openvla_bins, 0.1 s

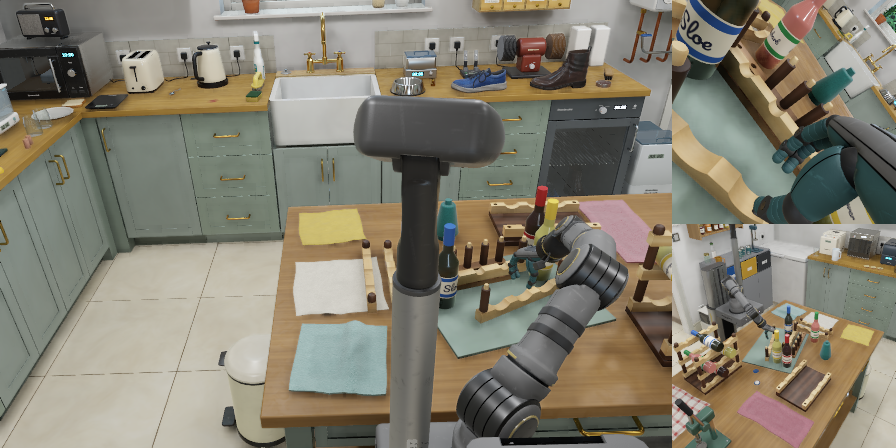R 461 138 1355, 3 86 51, -44 -45 78, 34, tips 13 16 105, 20 63 105, 5 63 105. Base. Camera 908, -4 -86 -51

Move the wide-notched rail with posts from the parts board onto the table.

129 129 129 128 128 128 106 128 128 128 128 128 128 128 128 128 128 128 128
